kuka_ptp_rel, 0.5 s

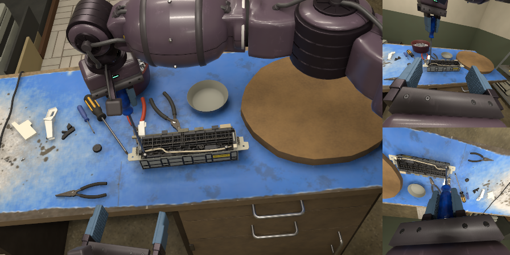R joints 93 33 -68 51 -95 90 -118, 791 -113 264, 1 0 -100, 41 91 0, 23. L joints 36 39 -36 112 -120 14 -13, 609 37 236, 55 -84 -1, -84 -55 0, 94. Torso joints 215. Camera 329 103 801, 47 -37 -80, -73 -67 -11

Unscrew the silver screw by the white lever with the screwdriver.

R: PTP_REL {A1 -0.29, A2 -0.09, A3 0.72, A4 0.23, A5 -0.55, A6 0.47, A7 58.24}
R: GRIP(0.0)
L: PTP_REL {A1 0.01, A2 0.15, A3 -0.08, A4 -0.02, A5 0.18, A6 -0.17, A7 -0.06}
